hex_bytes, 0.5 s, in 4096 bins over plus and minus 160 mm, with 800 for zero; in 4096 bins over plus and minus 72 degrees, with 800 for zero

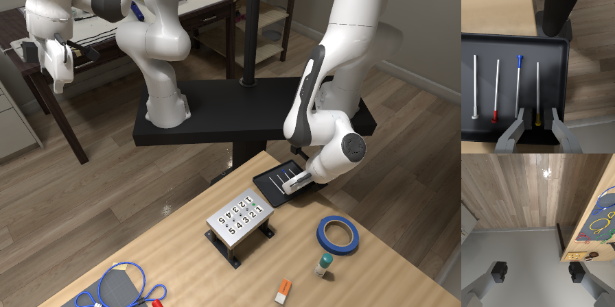R -435 417 622, -30 93 -23, 62 0 -78, 80. L 241 779 587, -22 92 33, 84 0 54, 14. Camera 799, 0 74 67, 100 0 0

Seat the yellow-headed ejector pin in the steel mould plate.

8008008008008008000007FC7FF80B800800800FE8
